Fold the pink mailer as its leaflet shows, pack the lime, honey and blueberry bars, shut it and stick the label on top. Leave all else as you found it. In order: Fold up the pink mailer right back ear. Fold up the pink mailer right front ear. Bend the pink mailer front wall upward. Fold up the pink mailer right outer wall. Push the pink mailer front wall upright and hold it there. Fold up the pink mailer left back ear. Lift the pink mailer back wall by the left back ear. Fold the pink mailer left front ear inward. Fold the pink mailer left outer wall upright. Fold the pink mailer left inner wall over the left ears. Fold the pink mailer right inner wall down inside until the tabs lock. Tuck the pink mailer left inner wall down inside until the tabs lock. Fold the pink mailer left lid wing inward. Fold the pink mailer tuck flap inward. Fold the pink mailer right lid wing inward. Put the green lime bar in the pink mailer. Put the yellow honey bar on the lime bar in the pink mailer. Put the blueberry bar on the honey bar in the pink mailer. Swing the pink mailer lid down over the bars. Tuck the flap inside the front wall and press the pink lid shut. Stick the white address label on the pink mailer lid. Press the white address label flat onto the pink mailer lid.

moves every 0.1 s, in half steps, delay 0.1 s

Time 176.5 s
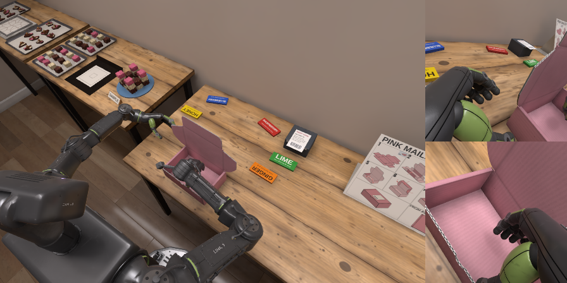C553 R458738382494599489523512597070t515504624i521588625m504589625r487589622l472590609e509692307 L425727439556552436421510439061t515491624i521415625m504415625r487415621l472412609e347692390

R512496521503502495500t502540491i500478498m500486499 L552496530490476484500
R507518512503502495500t499490500i500503500m500498500l500499500 L554494526490474484500
R502556501t499478503m500503501 L555494520490474484500
R496574494502500501500 L560496500494480488500
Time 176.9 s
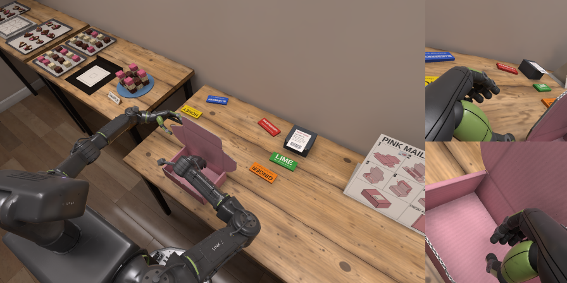C553 R460740386498599490525510596022t517537620i521570624m504578624r487584622l472586609e507692309 L437726446573540444435513425064t515493624i521414625m504413625r487413621l472411609e354696389

R498564495e489524490 L570500474498490495500e520516490
R498548495 L555502469
R499534497 L527500482
R499522497
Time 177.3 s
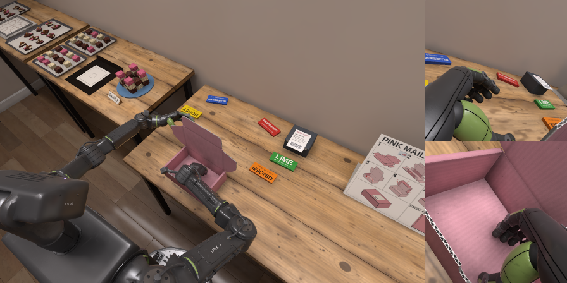C553 R460754385498600491524510597057t515511625i521583625m504583625r487584622l472586609e504697307 L450727444580534450443514419064t515493624i521414625m504413625r487413621l472411609e358699387

hold
R499520493m501503501
Ri501503501m501504502
Ri501504501
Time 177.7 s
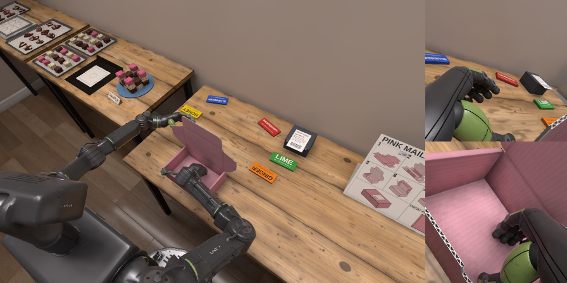C553 R460755386498600494524507597055t515510625i520581625m503581624r487584622l472586609e504698306 L451727443580534450443514419064t515493624i521414625m504413625r487413621l472411609e359699387

Ri501505501m501505502 L493496492
Ri501506501m501506502 L481496480
Ri501507501 L471500464
Ri501508501m500507502 L469500449
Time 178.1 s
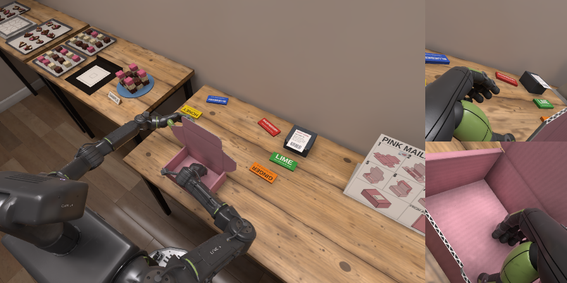C553 R460755386498600494525506597055t515510625i521580625m504581624r487584622l472586609e504698306 L449726441580535450443514419064t515493624i521414625m504413625r487413621l472411609e355700386

L481500442
Ri501508501m500507502 L497502441
Ri502509501 L516502443
Rm501508502 L532502447t504507500e491506491
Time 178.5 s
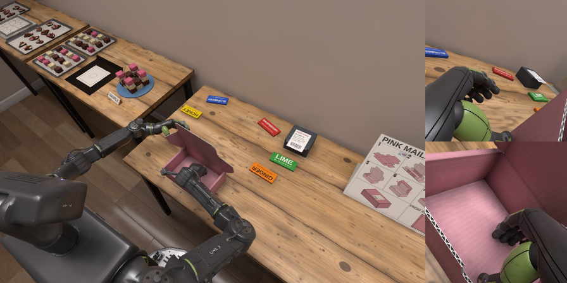C553 R460755386498600494525506597056t515510625i520580625m504581625r487584622l472586609e504698306 L444727431580535451444515419058t512487624i521414625m504413625r487413621l472411609e342703381

Ri502510500 L542500458t505509500e505504498
Ri502511500 L545500475t504507500e518504504
Rm500508502 L518500495t504504500
Ri502510500 L477500516
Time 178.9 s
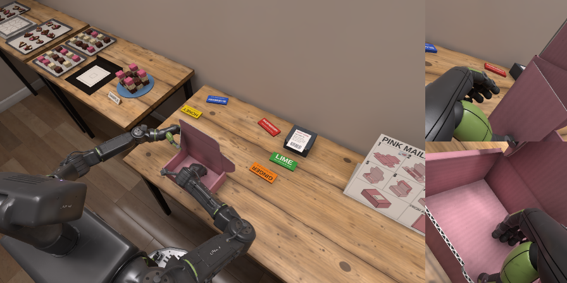C553 R460755386498600494525506597057t515510625i521582626m504583625r487584622l472586609e504698306 L452727422579534450443514419066t515495624i521414625m504413625r487413621l472411609e343704380

L454500540t502499500
L455496565
Ri502508499 L472494558t500497500
Ri501507499m500508501 L491498527t498497500
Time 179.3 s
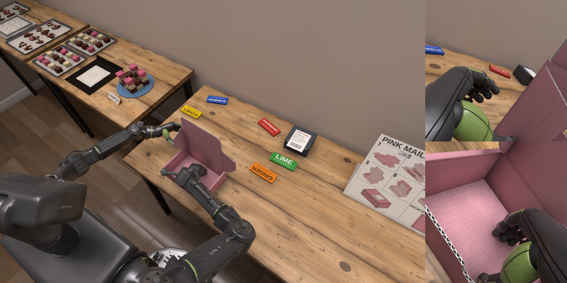C553 R460755386498600494525506597059t515510625i521585626m504583625r487584622l472586609e504698306 L444727430580534450443514419068t517496624i521414625m504413625r487413621l472411609e343703381

Ri501506499
Rm500509502 Lt498498500
Ri500504500
Ri500503500m500509502
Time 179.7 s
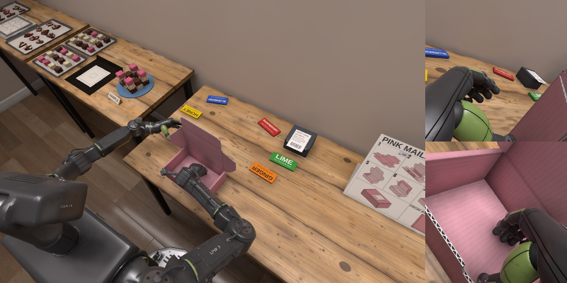C553 R460755386498600494525506597059t515510625i522587625m504583625r487584622l472586609e504698306 L443727433580534450443514419065t516494624i521414625m504413625r487413621l472411609e344703382

L500500500
Ri500502501m501510503 L502500501
Ri500501501 L502500501
hold
Ri499500500m501511502 L500500500
hold
R501512494i499499500 L491500500501502503500t500499500m500501500r500501500
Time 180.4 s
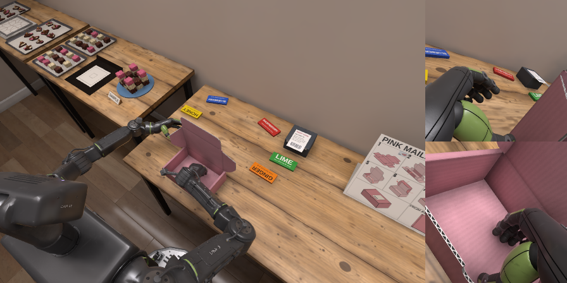C553 R460755386498600494525506597059t515510625i522586625m504582625r487584622l472586609e504698306 L443727434580534450443514419064t515493624i521414625m504413625r487413621l472411609e344703382

R502478492 L453498500508506515500
R502442492494502504500i499498500m502511502 L416494499516510526500i500501500
R501420494501508516500i500498500m500501500e523472498 L400484487518512531500t500499500e413438505
R503420490505516527500m499493499 L401474470517514533500t500497500r500501500l500501500e411428499
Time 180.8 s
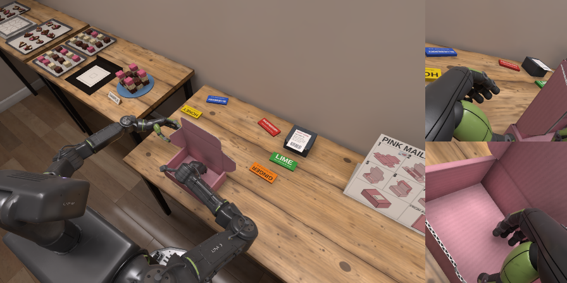C553 R460747386496600492526509596064t515510625i521585625m505593627r487584622l472586609e505696307 L431727434572548449437512423063t515493624i521414625m504414625r487414621l472411609e336698382

R506426487508520530500m499491499 L410464457518514531500t500499500m500501500e413424491
R512432484508520530500t500503500i500498500m500502499l500501500 L427462445518514531500t500497500i500501500r500501500l500502500
R524438478509520531500t500512499i500494500m500502499 L456466434521514530500t499500500m500502500l500501500
R535444474509518531500t500499500i501500500m500498499 L486474429522514528500t500498500m500500501r500501500
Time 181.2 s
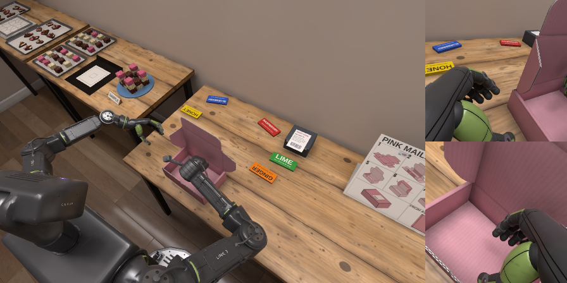C553 R460732383473596500538510592059t515511625i521583625m504588626r487584622l472586609e511694301 L412721424552570451428506431060t516490624i521415625m504415625r488415621l472413610e317682381

R544454468509518531500i500502500 L509482427522514528500t500500501i500501500m500501500
R549462464508520530500r500501500 L524488427522514528500t500498500r500502500l500501500
R552466461508520530500 L535490428524514529500t500499500i500501500m500502500
R552468461509520531500e530490419 L541494433525514527500m500501500
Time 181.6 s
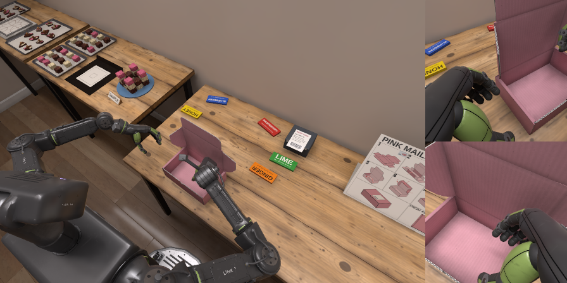C553 R469722377453587512548514587059t515510625i521584626m504584625r487584622l472587609e519694287 L414719409531586460420501440058t515489624i521416625m504416625r488416621l472414610e311672380

R552470461509520531500 L555500437524514525500i500501500m500501500
R552470461509520531500 L570508443524514523500t500499500r500501500l500501500
R555468464509518531500 L587516453525516521500i500501500m500501500
R552470470508518530500 L597524465526520519500r500501500
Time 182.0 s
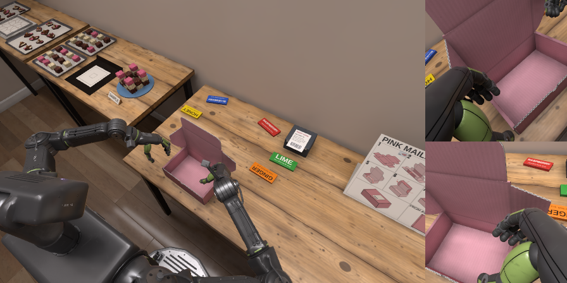C553 R480715369437573527557520580059t515510625i521584626m504584625r487585622l472587609e524691269 L426720396510596475414496449056t515489624i521417625m504417625r488417621l472415610e322677386

R545472480503520530500 L601536471526520519500t500494500i500503500m500502500
R535478488501520530500t500499500i500501500 L592548475524516518500t500499500i500501500m500501500r500501500l500501500e621532521
R526482492497520530500 L574568480516508512500t500495500i500503500m500502500e596534504
R520486496494520530500 L553588486510500507500t499500500i500501500m500501500r500502500e565544489
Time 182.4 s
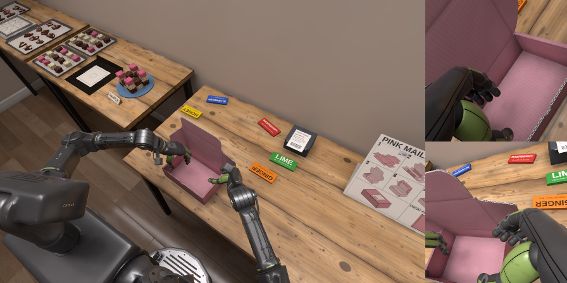C553 R489709366427556539563532571060t515509625i521584626m504584625r487585622l472587609e526688257 L446730391494599492409491460052t515485624i521419625m504418625r488418621l472416610e348686393

R516488499492520530500 L535602488505494504500t500501500e545550480
R515486501492520530500m500501500l500501500 L524598492504494502500
R514488502492520530500 L511574496504496502500t500502500
R514488502492520530500 L501548498
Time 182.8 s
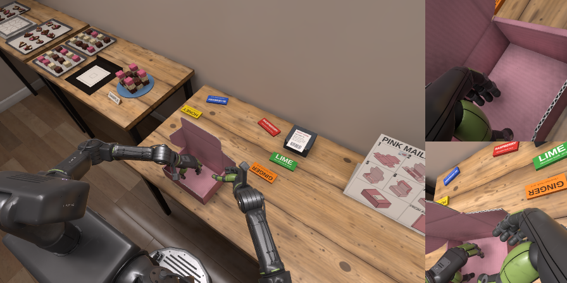C553 R493706366423541548563550559060t515509625i521585626m504585625r487585622l472587609e526688254 L454751389490599495411489457051t515486624i521420625m504419625r488419621l472417610e360695390

R513488504494520530500 L498532499501500498500
R513488504494520530500r500501500 L497526501
R513488506492520530500 L492526498
R514488509492520530500 Li500495501
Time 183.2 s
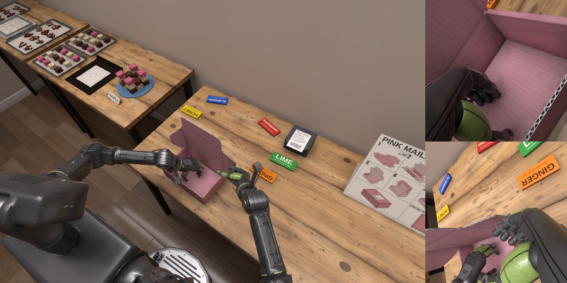C553 R496703367423526559558567547061t515509625i521585626m504585625r487585622l472588609e526688253 L455755390493600497410492456048t515486624i521424624m504422624r488419621l472417610e361698388

R512488512493520532500 Lm500497501
R510490511492518531500t500499500i500501500 Li500494502m500496501
R506490510486514529500 Li500493502
R505490509481510526500 Li500492502m500495502
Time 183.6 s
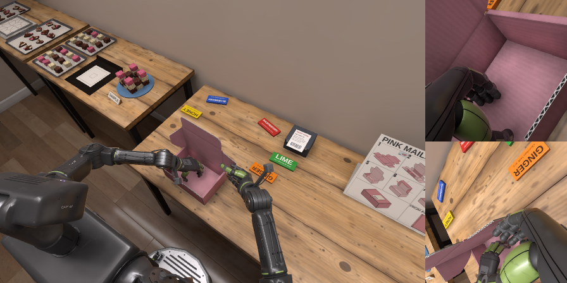C553 R499701370428512568547582534061t515509625i521585626m504585625r487586622l472588609e525689254 L455755390494600497410493456048t515486624i521424625m504422625r488419621l472417610e360699387

R502492510476506526500 Li501490501
R503494512474506525500
R501494512474504525500 Li501489501m500496501
R501494512474504527500 Li501488501
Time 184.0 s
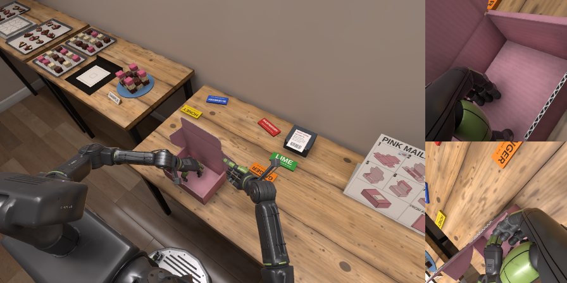C553 R500699372430510570530594516062t515508625i521585626m504585625r487586622l472588609e526689259 L455755389494600497410493456049t515486624i521424625m504420625r488419621l472417610e360699387

R500496513474504527500 Li501487501
R500498513474504525500m500501500r500501500l501501500
R499498515474506525500 Li501486501
R499498515474506525500
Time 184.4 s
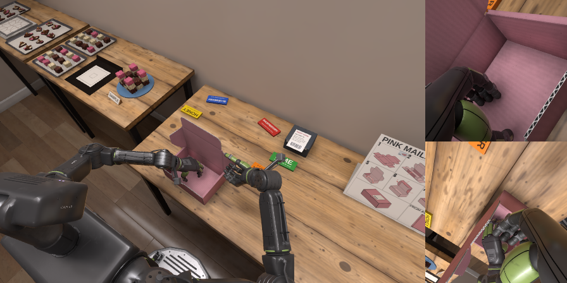C553 R500698375430510571511599496062t515508625i521585626m504585625r487586622l472588609e526688267 L455755389494600497410493456050t515486624i521423625m504420625r488419621l472417610e360699387

R499498515476504526500 Li501485500
R499500515476504526500t500499500i500501500 Li501484500
R499500515474506527500
R499500515474506527500 Li502484500
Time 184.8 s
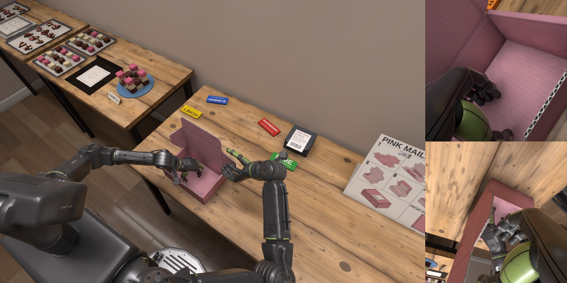C553 R500698378431510572490597478063t515508625i521586626m504586625r487586622l473589609e525688275 L455755389494600497410493456050t515486624i521423625m504419625r488419621l472417610e360699387

R498498517474504525500 Li502483500
R498498514476504526500
R498498513481504522500 Li502482500
R500500509483504516500
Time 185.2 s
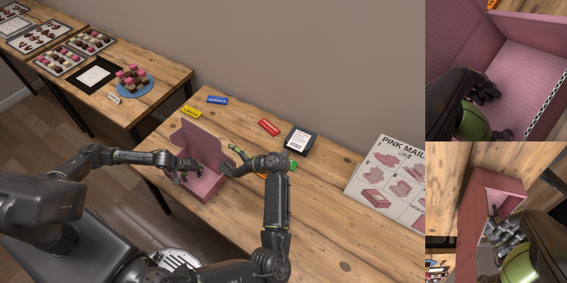C553 R499698381432509573470587461063t515508625i521586626m504586625r487586622l473589609e524687283 L455755389494600497410493456051t515486624i521422625m504419625r488419621l472417610e360699387

Li501481500
hold
Li501480500m499498502
L494526499
Li502480499m499499501
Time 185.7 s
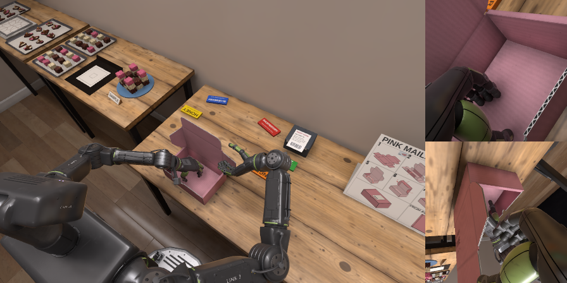C553 R499698381433510573466584457063t515508625i521586626m504586625r487586622l473589609e523686286 L455755389494600497410493457052t515486624i521421626m504419626r488419621l472417610e360699387

hold
R503502504
Li501486499
Li501489499
